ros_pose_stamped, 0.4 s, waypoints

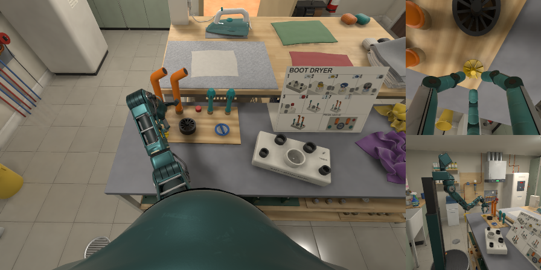R 572 196 879, 0 0 -100, -99 15 0, 35, tips 0 -26 153, 22 13 153, -23 13 153. Base. Camera 100 1 1535, 55 0 -84, 1 -100 0
pose: {position: {x: 0.5724, y: 0.1957, z: 0.8790}, orientation: {x: -0.654, y: 0.757, z: 0.001, w: 0.002}}
gripper: {position: 0.0352}
thumb: {thumb_x: 0.0000, thumb_y: -0.0259, thumb_z: 0.1528}
index: {index_x: 0.0222, index_y: 0.0128, index_z: 0.1526}
middle: {middle_x: -0.0227, middle_y: 0.0131, middle_z: 0.1528}
base: {forward: 0.0000, left: 0.0000, turn_left: 0.000}

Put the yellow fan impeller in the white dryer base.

pose: {position: {x: 0.5729, y: 0.1957, z: 0.8766}, orientation: {x: -0.653, y: 0.757, z: 0.002, w: 0.001}}
gripper: {position: 0.0355}
thumb: {thumb_x: 0.0000, thumb_y: -0.0260, thumb_z: 0.1528}
index: {index_x: 0.0228, index_y: 0.0133, index_z: 0.1527}
middle: {middle_x: -0.0227, middle_y: 0.0132, middle_z: 0.1527}
